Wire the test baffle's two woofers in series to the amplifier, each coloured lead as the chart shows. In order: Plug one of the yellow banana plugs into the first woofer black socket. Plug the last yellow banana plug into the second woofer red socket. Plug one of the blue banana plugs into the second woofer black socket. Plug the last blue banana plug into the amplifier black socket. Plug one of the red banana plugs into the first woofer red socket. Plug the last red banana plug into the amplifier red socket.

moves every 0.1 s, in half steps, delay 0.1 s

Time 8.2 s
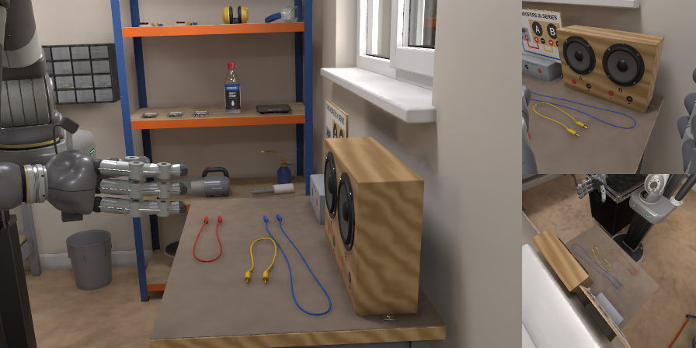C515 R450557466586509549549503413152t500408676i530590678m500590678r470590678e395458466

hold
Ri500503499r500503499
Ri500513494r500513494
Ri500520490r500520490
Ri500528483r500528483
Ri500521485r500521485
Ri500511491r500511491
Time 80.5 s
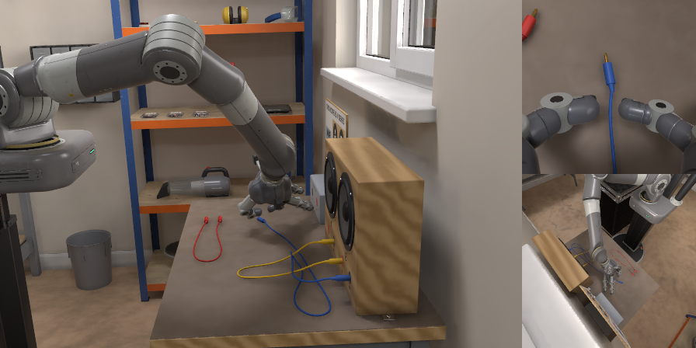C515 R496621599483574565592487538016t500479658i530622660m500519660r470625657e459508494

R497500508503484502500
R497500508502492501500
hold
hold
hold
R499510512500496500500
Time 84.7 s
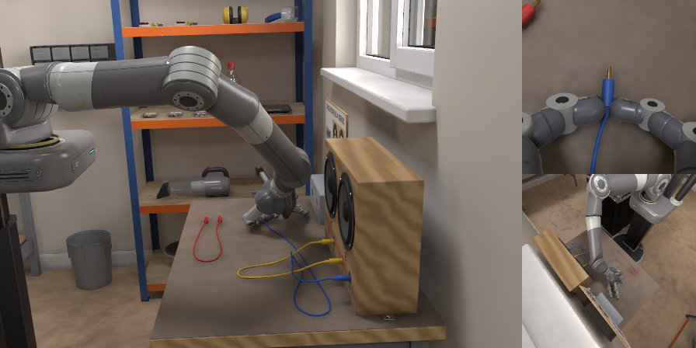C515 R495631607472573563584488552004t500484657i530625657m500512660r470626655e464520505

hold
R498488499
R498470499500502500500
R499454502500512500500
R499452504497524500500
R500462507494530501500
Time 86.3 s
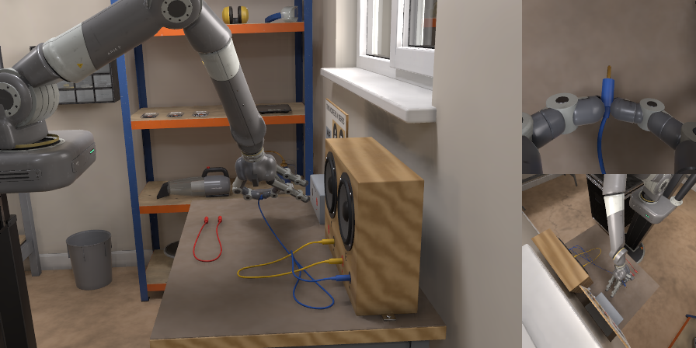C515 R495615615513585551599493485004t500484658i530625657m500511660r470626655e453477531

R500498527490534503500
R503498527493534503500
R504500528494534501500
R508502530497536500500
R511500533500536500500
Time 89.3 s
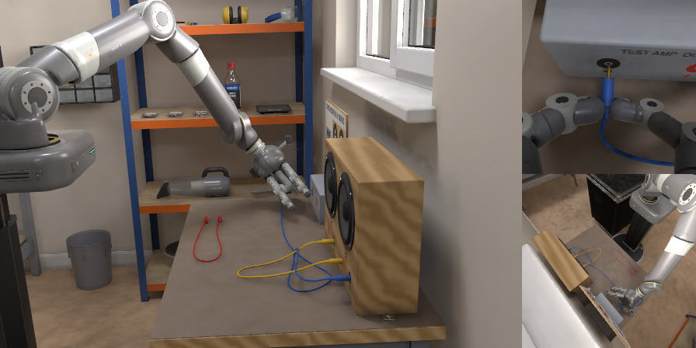C515 R523619639567574502503500400004t500484658i530625657m500511660r470626655e427491598

R504504501
R504504498
R504504498
R504500501
R506498502
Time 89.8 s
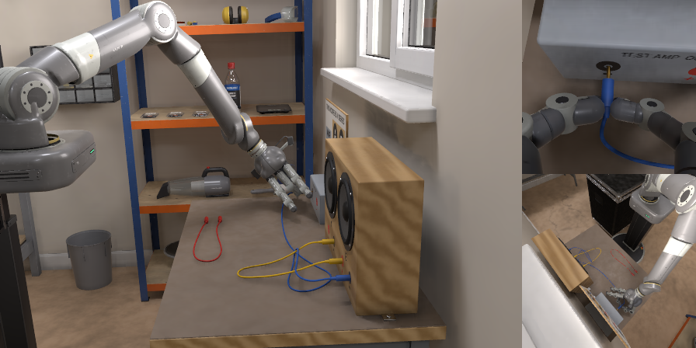C515 R524620639567574502503500400004t500484658i530625657m500511660r470626655e428493598

hold
R501498498
hold
hold
R506498499
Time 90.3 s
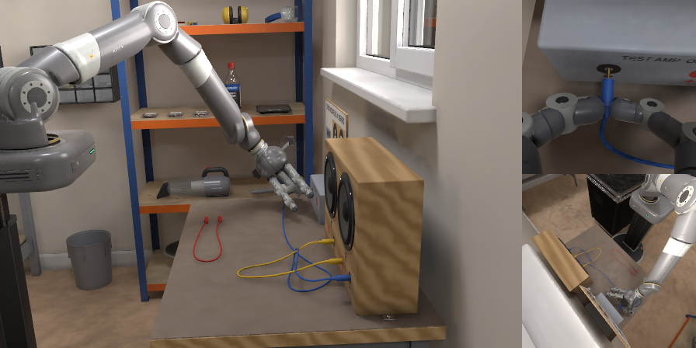C515 R524620639567574502503500400004t500484658i530625657m500511660r470626655e428493598

R508498499
R510498500
R512500501
R510500500
R506500499
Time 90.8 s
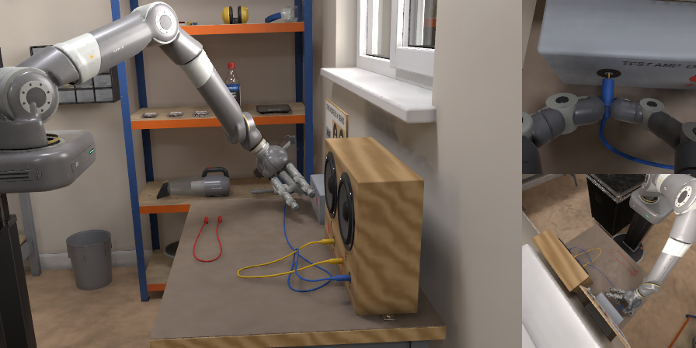C515 R526620639567574502503500400004t500483658i530625657m500511660r470626655e430493597

R503498500
hold
R501500498
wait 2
Rt500511494i500502498m500482489
Rt500504498i500501499m500494497
Rt500499500i500501500m500501500
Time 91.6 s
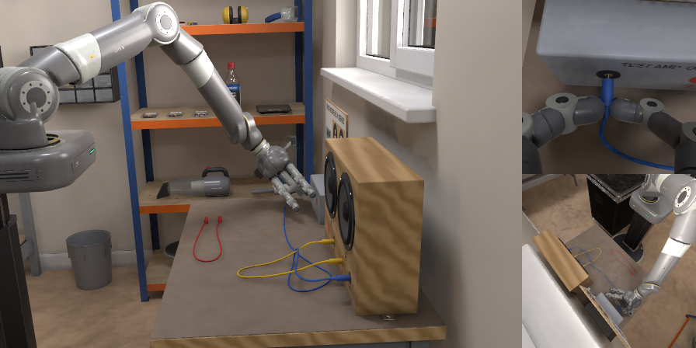C515 R526620639567574502503500400004t500483658i530625657m500511660r470626655e429493597

Rt500498500m500502500
Rt500496500m500504500
Rt500497500m500505500
Rt500499500i500501499r500499501
hold
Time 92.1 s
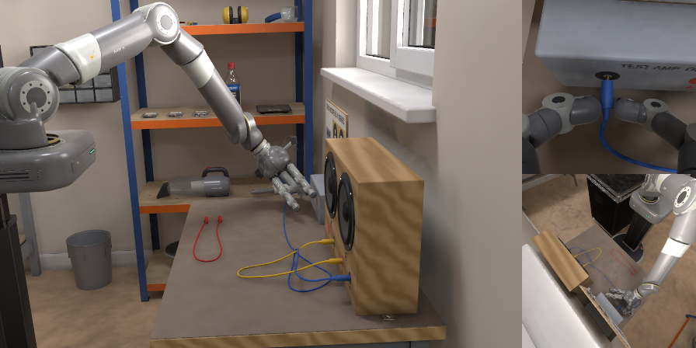C515 R526620639567574502503500400012t500480658i530624658m500516660r470626656e430493597

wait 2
R497500500
R496500499
R493500500498502499500
R493504500494504498500i500502498
R492508501491506499500
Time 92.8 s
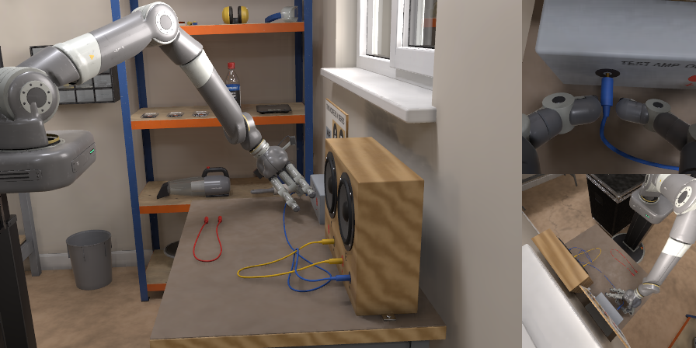C515 R525620639568574501502499400012t500481658i530623658m500517660r470625656e429494598

R494510501490508497500
R497510500491508499500
R498506499494506498500i500503497
hold
R500500500500500500500
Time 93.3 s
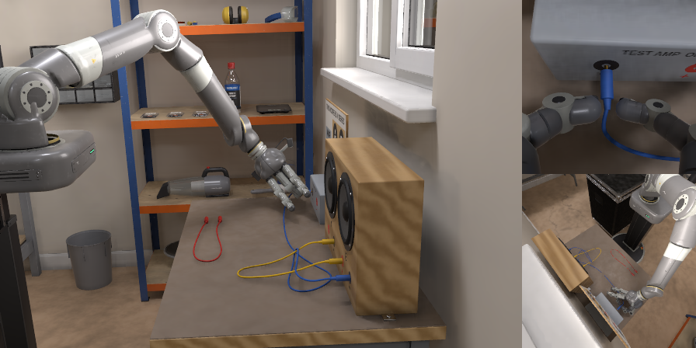C515 R524622639568572491496492400012t500481658i530623659m500517660r470625656e429498600

hold
hold
Rt500504500i500502498m500496500
Rt500505500m500495500
Rm500495500
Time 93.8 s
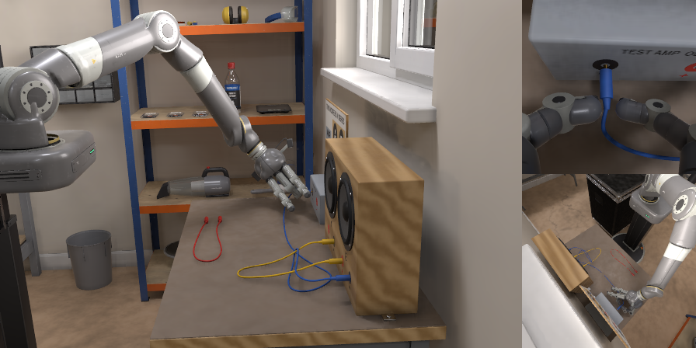C515 R524622639568573491496492400009t500482658i530622659m500515660r470625656e429498599

Rt500504500m500495500
Rt500499500m500499500
Rt500505497i500501499m500490495r500496503
Rt500511493i500498502m500482488r500493506
Rt500515490i500494505m500477484r500493506
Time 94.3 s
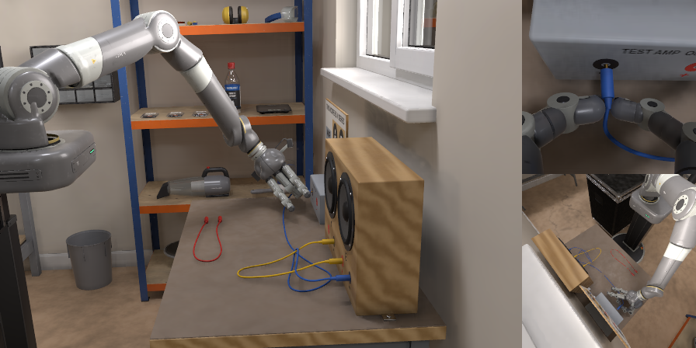C515 R524622639568573491496492400003t500484658i530621661m500511660r470623658e429498599

Rt500515491i500492506r500492506
R501498498t500515491i500492506m500478485r500492506
R504496501i500493505r500492506
R507496500i500493504r500492505
R511496498m500478486r500492505
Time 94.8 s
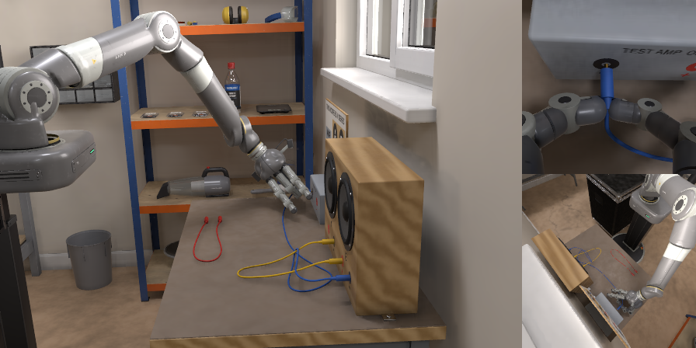C515 R524622639568573491497492400000t500486657i530610668m500509659r470611667e430498599

R516496499i500495503r500492505
R518496498i500493504r500492505
R520494497t500514492i500493504r500491504
R520494497
R520494497
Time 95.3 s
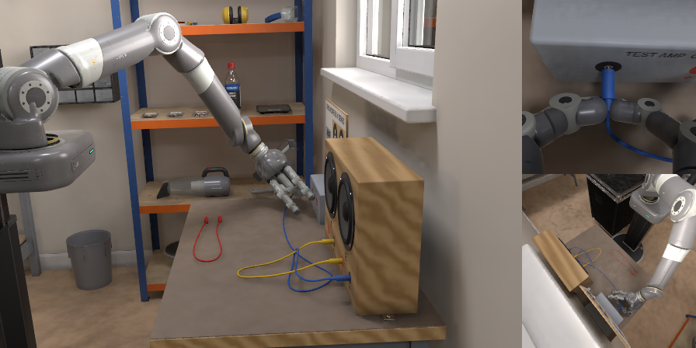C515 R525623639568573492497492400000t500486657i530600674m500509659r470598675e431499599

Ri500498501r500498501
R508494496
R502494497
R498494496
R495494496
